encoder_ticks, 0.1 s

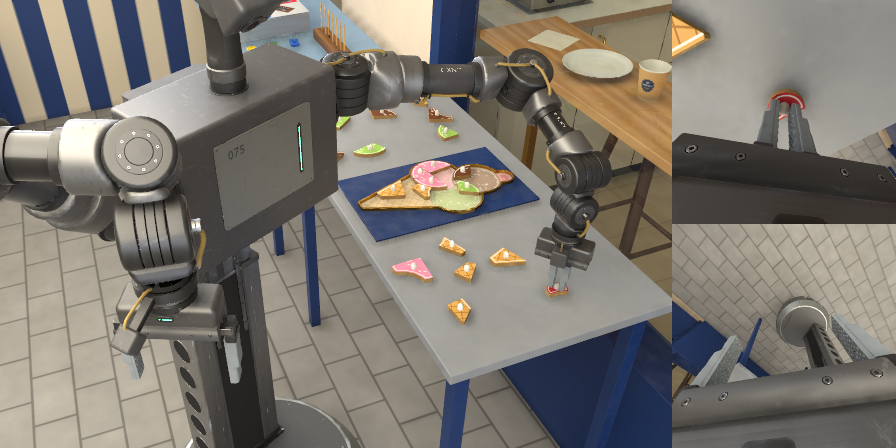R joints 158 45 -137 117 -79 41 -163, 410 -380 1285, 0 0 -100, -77 -64 0, 110. L joints 82 60 -110 87 -63 -2 39, 476 498 878, 0 0 -100, 98 21 0, 13. Torso joints 826. Base. Camera 957 -664 1945, -56 56 -61, 72 69 -3
3843,2560,491,3379,1148,2517,195,110,2982,2728,794,3036,1335,2022,2497,13,826,0,0,2048

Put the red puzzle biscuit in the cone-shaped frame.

3843,2561,491,3379,1148,2517,195,110,2995,2734,798,3047,1319,2023,2502,12,826,0,0,2048
